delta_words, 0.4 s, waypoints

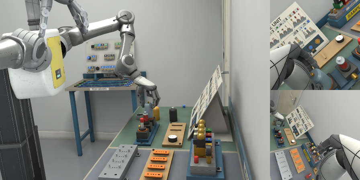R -216 13 857, 0 100 0, 93 0 36, 104, tips 9 -10 133, 25 112 135, 7 113 135, -11 113 131. L 33 411 1342, 0 100 1, -92 0 38, 34, tips 14 -26 134, 25 -75 135, 7 -76 135, -11 -44 64. Base. Camera 535, -2 24 97, 100 8 0

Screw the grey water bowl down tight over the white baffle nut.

R down 1 near 1t500500500i500500500r500500500 L right 1 cw 52 tipleft 1 close 15t501489497i499505499m500506498r500499497 B500500500
